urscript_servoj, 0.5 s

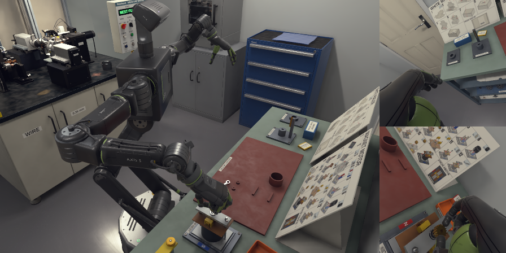R joints 94 108 -96 109 88 -52 0, 356 -531 136, 0 -1 -100, 100 1 0, 8, tips 17 30 107, 18 63 108, 6 45 63, -11 42 56, -22 42 51. L joints 68 80 -25 137 89 -101 52, 332 302 306, 0 0 -100, -100 0 0, 96, tips 15 12 123, 21 -106 124, 4 -106 125, -13 -107 122, -28 -104 102. Torso joints 439. Base. Camera 376 -1083 775, -13 84 -53, 99 15 -1
servoj([1.6431, 1.8895, -1.6722, 1.8940, 1.5317, -0.9052, -0.0024]) # right
rq_move(233) # right
set_thumb([0.017, 0.030, 0.107]) # right
set_index([0.018, 0.063, 0.108]) # right
set_middle([0.006, 0.045, 0.063]) # right
set_ring([-0.011, 0.042, 0.056]) # right
set_little([-0.022, 0.042, 0.051]) # right
servoj([1.1939, 1.3949, -0.4359, 2.3883, 1.5552, -1.7634, 0.9006]) # left
rq_move(0) # left
set_thumb([0.015, 0.012, 0.123]) # left
set_index([0.021, -0.106, 0.124]) # left
set_middle([0.004, -0.106, 0.125]) # left
set_ring([-0.013, -0.107, 0.122]) # left
set_little([-0.028, -0.104, 0.102]) # left
set_torso([0.439])
set_base([0.000, 0.000, 0.0000])

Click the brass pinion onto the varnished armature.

servoj([1.6412, 1.8871, -1.6708, 1.9002, 1.5252, -0.9055, 0.0082]) # right
rq_move(255) # right
set_thumb([0.018, 0.042, 0.102]) # right
set_index([0.020, 0.051, 0.102]) # right
set_little([-0.021, 0.041, 0.051]) # right
set_base([0.000, 0.000, 0.0002])
